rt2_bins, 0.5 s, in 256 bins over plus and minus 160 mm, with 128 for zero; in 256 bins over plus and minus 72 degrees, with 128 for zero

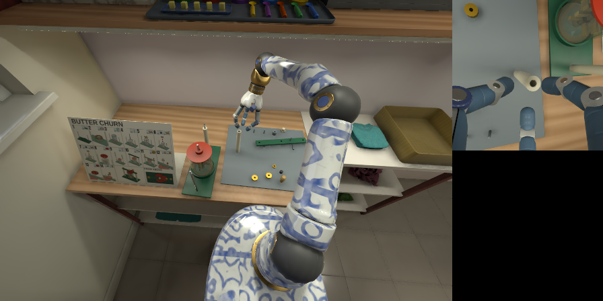R 541 119 193, -32 24 -92, 57 82 1, 35, tips 0 -25 147, 22 13 147, -22 13 147. Base. Camera 13 156 735, 58 4 -81, 7 -100 0

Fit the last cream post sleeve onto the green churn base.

0 120 140 126 104 96 156 192 128 128 128 128 128 128 128 128 128 128 128 128
